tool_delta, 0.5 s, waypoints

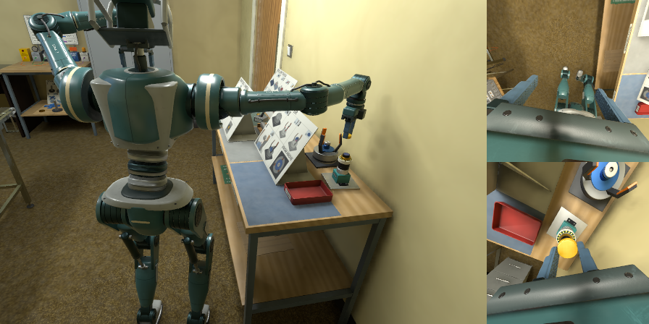R 449 455 1058, 0 100 0, 63 0 78, 36. L -447 264 1250, 0 100 0, 100 0 -7, 110. Base. Camera 684, 2 50 87, 100 -3 0

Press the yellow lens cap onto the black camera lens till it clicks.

R499491530500500505464 L500500500 B500500500
